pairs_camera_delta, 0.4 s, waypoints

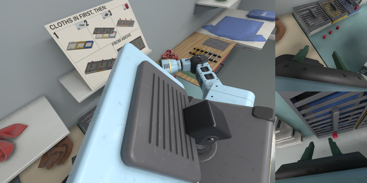R 4 -112 1033, -37 12 92, -75 55 -37, 48. L -207 344 612, 6 -2 100, 99 -8 -6, 79. Base. Camera 821, -9 -64 -76

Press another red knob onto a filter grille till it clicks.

R: position x=+157 y=-29 z=+10 rotation rx=+0.6 ry=+4.4 rz=+5.8 | L: position x=+0 y=+0 z=+0 | base forward=+0 left=+0 turn_left=+0.0
